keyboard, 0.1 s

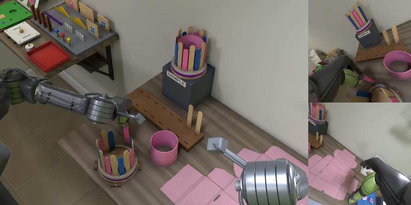R 218 616 321, 0 100 0, 71 0 70, 96, tips 15 -12 123, 21 106 124, 4 106 125, -13 107 122, -28 104 102. L -95 866 717, 2 100 9, -28 9 -96, 0, tips 15 -39 124, 17 -51 125, 6 -45 63, -10 -43 56, -22 -42 51. Base. Camera 1015, 0 73 68, 100 0 0

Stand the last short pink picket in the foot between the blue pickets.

L> a2 f1 s5
